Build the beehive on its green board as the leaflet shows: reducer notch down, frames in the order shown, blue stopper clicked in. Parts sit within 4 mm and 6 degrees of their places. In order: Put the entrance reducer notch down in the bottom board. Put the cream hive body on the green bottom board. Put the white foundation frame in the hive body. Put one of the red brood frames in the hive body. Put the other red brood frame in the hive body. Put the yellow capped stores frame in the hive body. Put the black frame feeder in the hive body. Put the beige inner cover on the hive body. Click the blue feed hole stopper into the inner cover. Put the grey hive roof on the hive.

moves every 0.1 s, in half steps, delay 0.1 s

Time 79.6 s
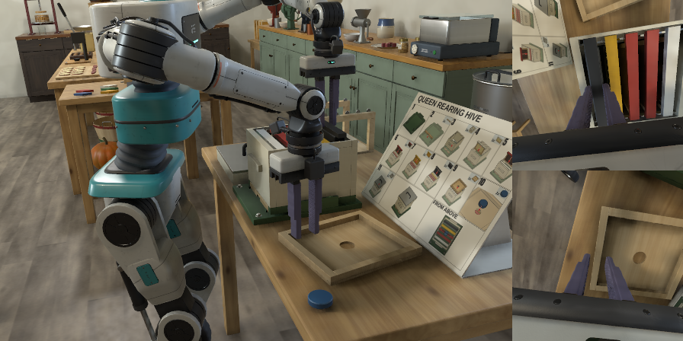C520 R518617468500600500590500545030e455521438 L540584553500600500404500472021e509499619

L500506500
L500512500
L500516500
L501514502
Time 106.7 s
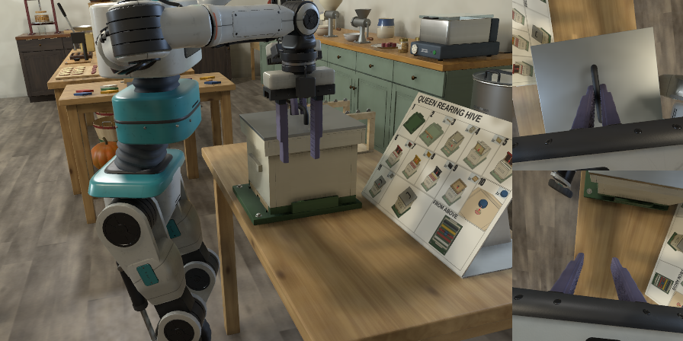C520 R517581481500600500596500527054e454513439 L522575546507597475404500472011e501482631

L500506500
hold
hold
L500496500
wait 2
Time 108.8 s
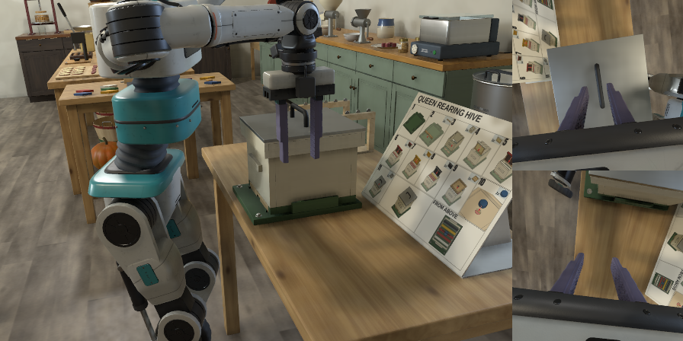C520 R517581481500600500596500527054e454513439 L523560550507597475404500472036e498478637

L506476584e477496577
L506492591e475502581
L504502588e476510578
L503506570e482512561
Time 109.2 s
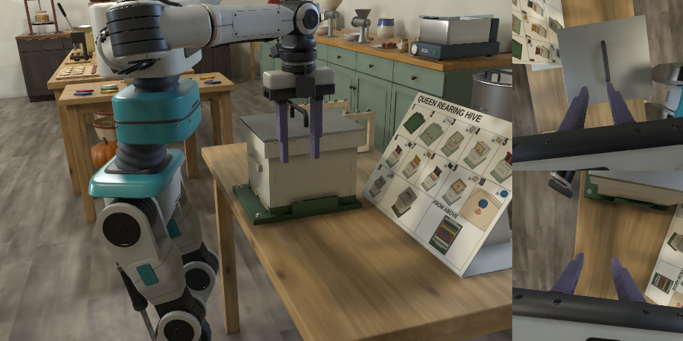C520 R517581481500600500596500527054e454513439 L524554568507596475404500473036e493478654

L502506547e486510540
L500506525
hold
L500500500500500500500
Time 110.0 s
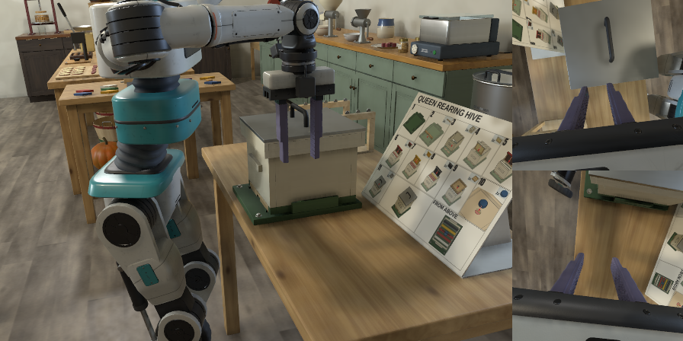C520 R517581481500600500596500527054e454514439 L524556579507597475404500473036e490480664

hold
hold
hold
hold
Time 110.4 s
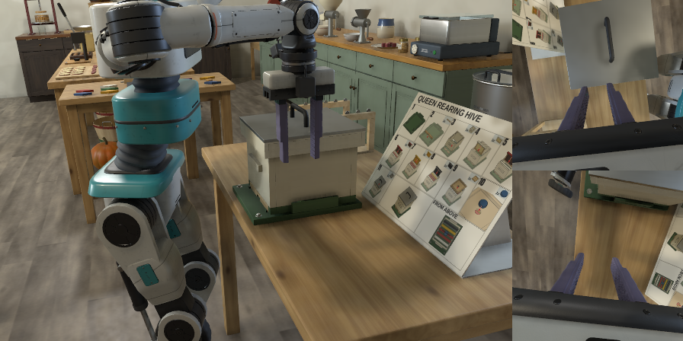C520 R517581481500600500596500527054e454514439 L524556579507597475404500473036e490480664

hold
hold
hold
hold
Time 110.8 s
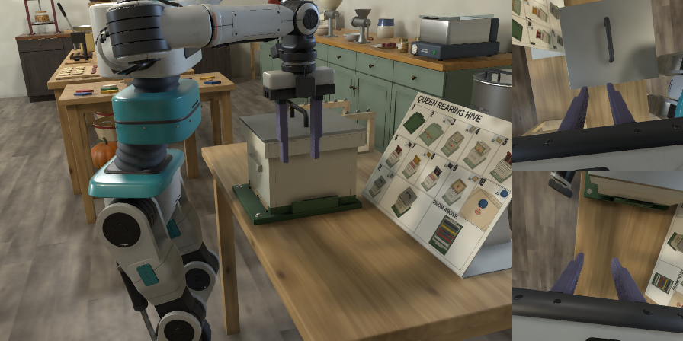C520 R517581481500600500596500527054e454514439 L524556579507597475404500473036e490480664

done
